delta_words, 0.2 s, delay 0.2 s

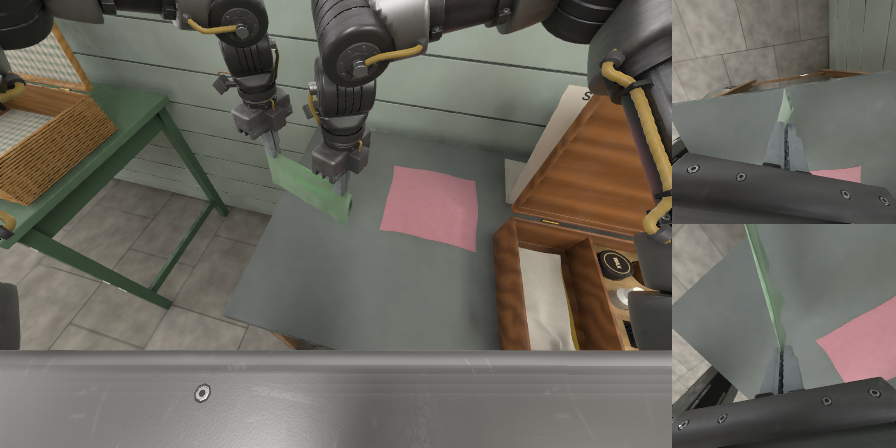R 10 395 342, 0 100 0, 60 0 80, 2. L -142 396 455, 1 100 -1, 61 0 80, 2. Base. Head 0 57. Camera 584, 0 84 54, 100 0 0

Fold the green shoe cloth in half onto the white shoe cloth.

R left 37 up 16 near 54 cw 6 close 2 L left 24 up 16 near 38 cw 6 close 2 B500500500
